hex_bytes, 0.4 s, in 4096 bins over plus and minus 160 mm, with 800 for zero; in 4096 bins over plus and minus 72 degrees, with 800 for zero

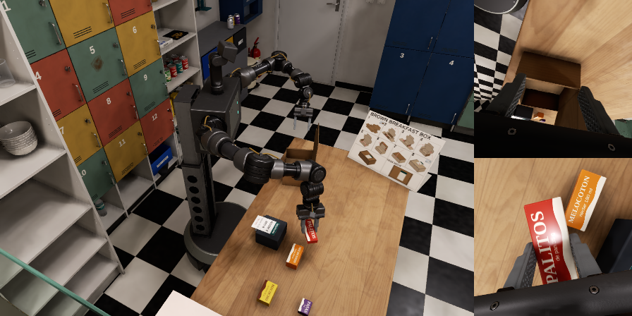R 273 1173 908, 1 97 -25, -99 -2 -10, 44. L 350 1160 1654, -12 81 -57, 98 0 -19, 70. Base. Camera 1305, -2 64 77, 100 3 0

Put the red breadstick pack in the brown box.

2677C368F86E7D867A9FE8008008008008008005C9800800800
